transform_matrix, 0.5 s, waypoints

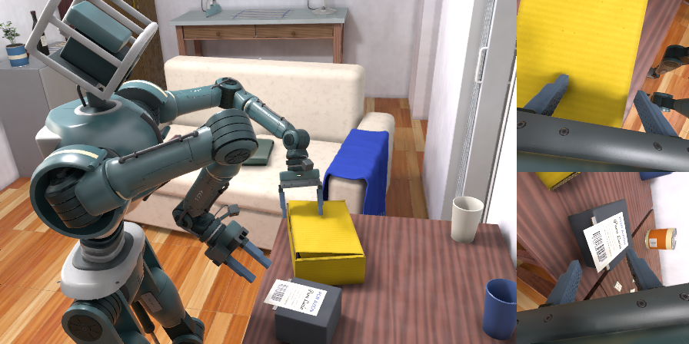R 367 -113 133, 75 -27 -61, 56 -25 79, 63. L 482 161 112, 6 -47 -88, -100 -7 -2, 92. Base. Camera 445 -971 841, -6 88 -46, 100 4 -5
right matrix: 0.364 0.558 0.746 0.367 0.931 -0.252 -0.265 -0.113 0.040 0.790 -0.611 0.133; gripper: 0.063
left matrix: 0.054 -0.997 0.056 0.482 -0.881 -0.075 -0.468 0.161 0.471 -0.024 -0.882 0.112; gripper: 0.092
base: 0.000 0.000 0.000

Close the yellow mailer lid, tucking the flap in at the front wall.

right matrix: 0.355 0.572 0.740 0.371 0.935 -0.220 -0.279 -0.119 0.003 0.791 -0.612 0.132
left matrix: 0.125 -0.989 -0.077 0.484 -0.875 -0.073 -0.479 0.161 0.469 0.127 -0.874 0.103; gripper: 0.093
